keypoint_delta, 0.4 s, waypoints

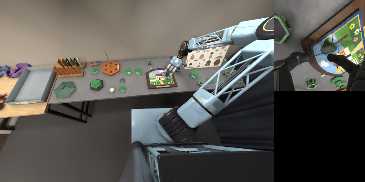R 336 756 622, -25 96 -9, -53 -22 -82, 43, tips 0 -34 158, 30 125 157, 0 32 161, -30 124 157. Base. Head -2 63. Camera 804, 0 89 45, 100 0 0

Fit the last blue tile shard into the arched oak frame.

R487472490522503519503504492t500491510i500500500m500510510r500500500 E501500
